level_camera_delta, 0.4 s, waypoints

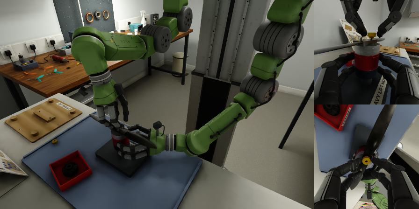R -128 386 472, 20 98 -4, 19 0 98, 22, tips 18 -19 146, 18 19 146, -18 19 147, -18 -19 146. L -121 464 464, -100 0 5, 5 0 100, 49, tips 18 32 146, 18 -33 146, -18 -34 146, -18 33 146. Base. Camera 549, 0 56 83, 100 0 0

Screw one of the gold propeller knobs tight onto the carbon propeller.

R500501507500453501501t500500500i500500500r500501500 L500500500500500500485t500467487i500547478m500548477r500454479 B500500500
